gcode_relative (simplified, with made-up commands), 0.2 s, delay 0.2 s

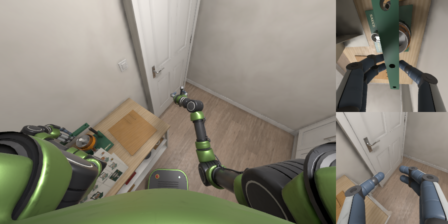R 661 -56 378, 87 3 -49, 5 -100 1, 33, tips 0 -26 145, 12 24 147, -12 25 146. L 347 684 263, 11 -21 -97, 71 70 -7, 25, tips 0 22 144, 12 -22 146, -12 -18 146. Base. Head 2 58. Camera 103 6 1009, 53 2 -85, 3 -100 0

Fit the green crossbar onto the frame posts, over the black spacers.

T1 G91 G1 X0.0 Y0.0 Z0.0 A0.0 B0.0 C0.0 S32.9
T2 G91 G1 X-0.2 Y0.5 Z-19.3 A0.0 B0.0 C0.0 S9.9
